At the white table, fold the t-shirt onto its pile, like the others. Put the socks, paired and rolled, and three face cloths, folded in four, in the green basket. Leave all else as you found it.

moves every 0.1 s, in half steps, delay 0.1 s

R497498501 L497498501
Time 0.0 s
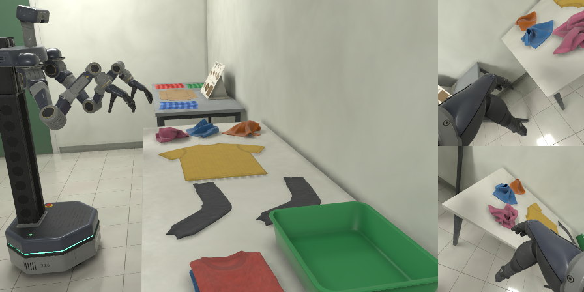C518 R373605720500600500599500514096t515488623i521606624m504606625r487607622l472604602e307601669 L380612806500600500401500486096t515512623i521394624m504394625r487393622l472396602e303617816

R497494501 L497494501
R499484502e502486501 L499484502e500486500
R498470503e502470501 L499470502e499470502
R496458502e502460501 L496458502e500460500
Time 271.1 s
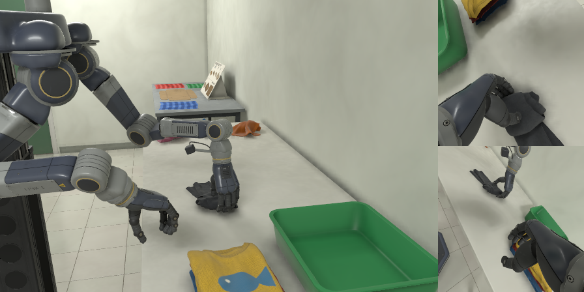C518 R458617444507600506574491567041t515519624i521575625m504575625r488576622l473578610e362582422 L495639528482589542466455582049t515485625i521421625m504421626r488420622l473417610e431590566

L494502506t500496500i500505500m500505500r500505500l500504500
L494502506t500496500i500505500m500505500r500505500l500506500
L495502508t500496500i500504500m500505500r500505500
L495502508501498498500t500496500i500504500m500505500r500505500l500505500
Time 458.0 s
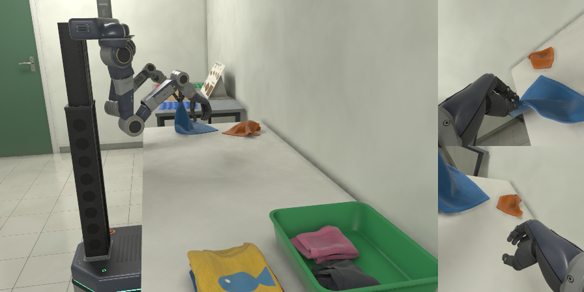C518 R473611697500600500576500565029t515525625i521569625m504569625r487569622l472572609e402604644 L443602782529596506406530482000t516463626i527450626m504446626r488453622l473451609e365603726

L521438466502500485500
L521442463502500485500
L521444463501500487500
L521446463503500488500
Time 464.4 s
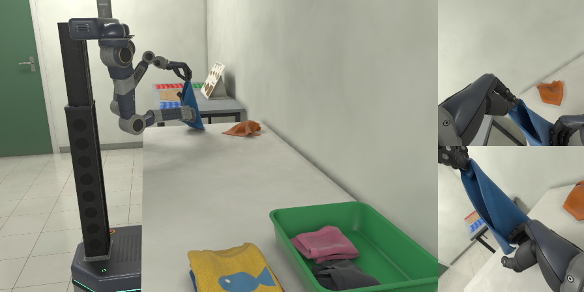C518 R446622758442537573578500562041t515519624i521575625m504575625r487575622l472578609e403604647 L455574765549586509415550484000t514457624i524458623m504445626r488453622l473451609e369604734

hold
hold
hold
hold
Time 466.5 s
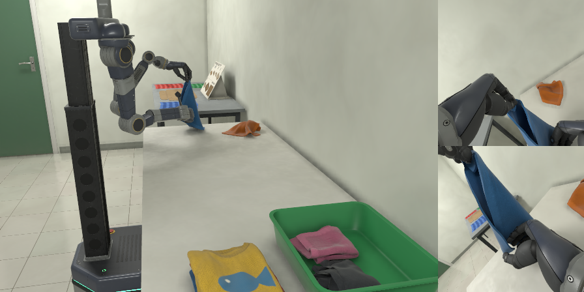C518 R443622760441537572578500563021t515529625i521564625m504565625r487563622l472567609e402604647 L455574765549586509415550484000t510456623i518456623m503444627r488453622l473451609e369604734

Rt500505500i500495500m500495500r500494500l500495500
Rt500505500i500494500m500495500r500494500l500495500
Rt500505500i500494500m500495500r500494500l500495500
Rt500505500i500494500m500495500r500494500l500495500
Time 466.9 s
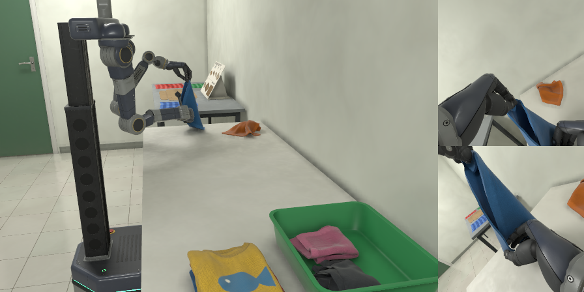C518 R443622760441537572578500563008t515535625i521558626m504558625r487555622l472561609e402604647 L455574765549586509415550484000t510456623i518456623m503444627r488453622l473451609e369604734

Rt500505500i500494500m500495500r500494499l500495500
Rt500506500i500493499m500495500l500495500
Rt500508499i500492498m500494500l500495500
Rt500505499m500494499l500495500
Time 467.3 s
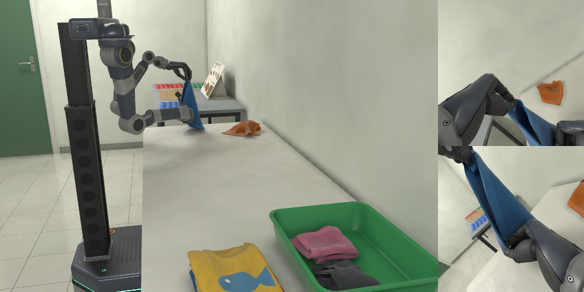C518 R443622760441537572578500563001t515537626i521553627m504553626r487548621l472554609e402604647 L455574765549586509415550484000t510456623i518456623m503444627r488453622l473451609e369604734

Rt500509497m500497498
Rt501520493i499488496m501495497
Rt502530488i498484493m501492495
Rt503533486i498482492m501491495
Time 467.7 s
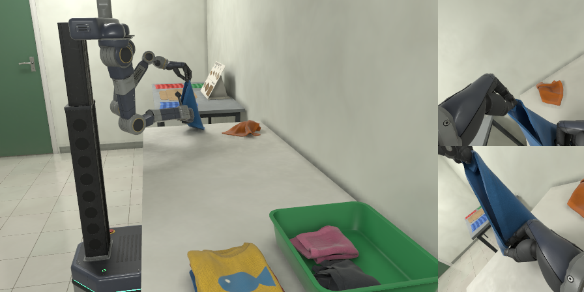C518 R443622760441537572578500563000t515537626i522552626m504552626r487548621l472549609e402604647 L455574765549586509415550484000t510456623i518456623m503444627r488453622l473451609e369604734

hold
hold
Ri501481492
hold
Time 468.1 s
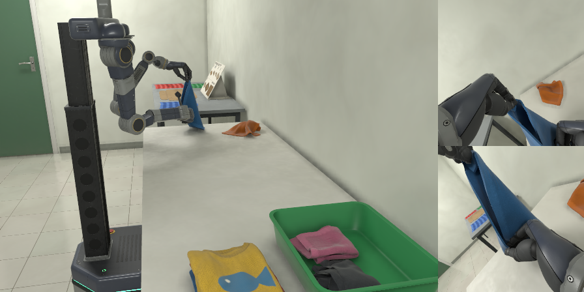C518 R443622760441537572578500563000t514538626i518553626m504553626r487548621l472549609e402604647 L455574765549586509415550484000t510456623i518456623m503444627r488453622l473451609e369604734

Rt504531486
hold
hold
hold
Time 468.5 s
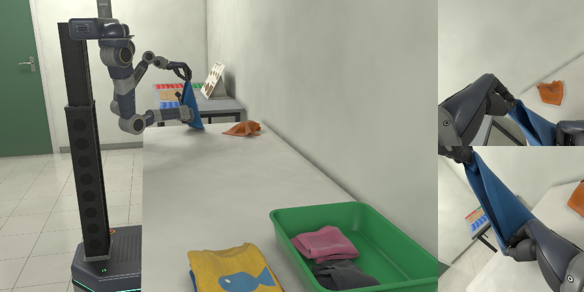C518 R443622760441537572578500563000t515538626i521553626m504553626r487548621l472549609e402604647 L455574765549586509415550484000t510456623i518456623m503444627r488453622l473451609e369604734

hold
hold
hold
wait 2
R507498481498504496500 L503500492
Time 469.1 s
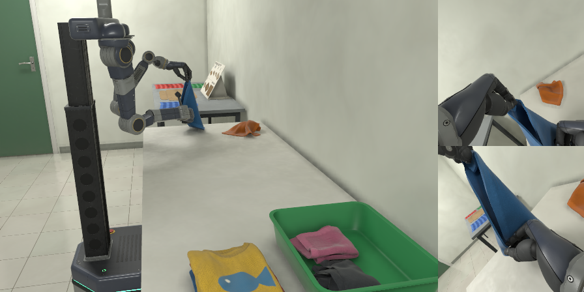C518 R443622760441537572578500563000t515538626i521553626m504553626r487548621l472549609e402604647 L455574765549586509415550484000t510456623i518456623m503444627r488453622l473451609e369604734

R516498460494506491500 L511502486
R522496447492508490500 L516504482497500501500
R525494445490510489500 L517504480
R528492442490510486500 L518504479498498499500
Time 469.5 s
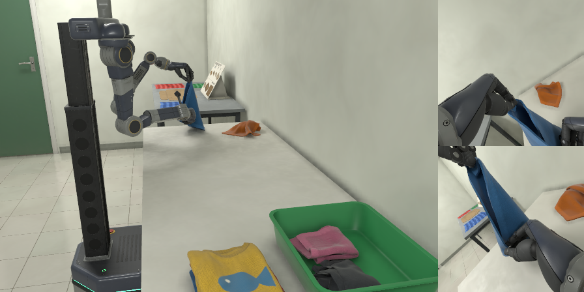C518 R447622752448544573581499559000t515539626i521553626m504553626r487548621l472549609e400604643 L458575762549587508415550483000t510456623i518456623m503444627r488453622l473451609e369604734

R529490436488510485500 L521502478498498499500
R530488431488510485500 L522502476497500501500
R532484431487512483500 L522504473496500500500
R533480429487512483500 L522504473
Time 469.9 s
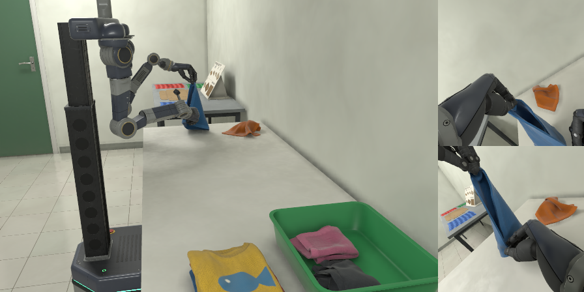C518 R455620737460556572585494552000t515539626i521553626m504553626r487548621l472549609e395605637 L463576757549587507415549482000t510456623i518456623m503444627r488453622l473451609e370604736

R533478426487512483500 L520502472498500499500
R533474426486514481500 L518502471496500500500
R532468428484514480500 L518502471496498500500
R529464428484514480500 L517500470
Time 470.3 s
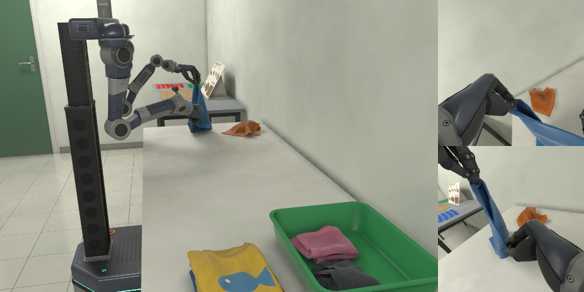C518 R463615721476569569589487544000t515539626i521553627m504553626r487548621l472549609e390605632 L468577751549587505415549480000t510456623i518457623m503444627r488453622l473451609e371605738

R528462430486514481500 L514500471497500501500
R527458432486514481500 L509500470496500500500
R523456434484514480500 L508498469
R519452436484514480500 L505496470496498500500
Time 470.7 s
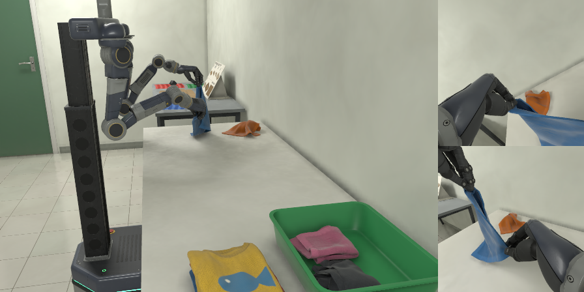C518 R470607705495578562591478536000t515539625i521554627m504553626r487548621l472549609e387604630 L472577744549587503415549478000t510456623i518457623m503444627r488453622l473451609e374605739

R517450440486514481500 L502496471
R515450446486514481500 L499494471497500501500
R513448449485512483500 L498494473497500501500
R511448453485512483500 L497494475497500498500
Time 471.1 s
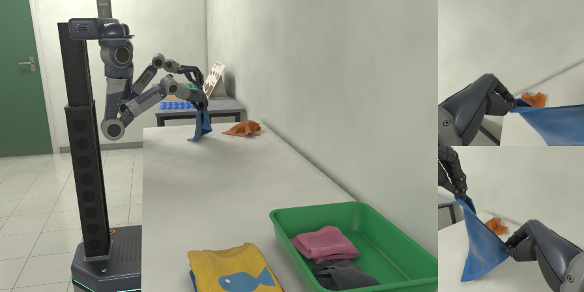C518 R475596692513585552590469529000t515540625i521554627m504553626r487548621l472549609e386604629 L472576737549587501415548476000t510456624i518457623m503444627r488453622l473451609e376605740

R509448456487512483500 L494494475
R506450461488512485500 L493494477497498501500
R506452464488512485500 L492492479
R506454468488510485500 L492494483
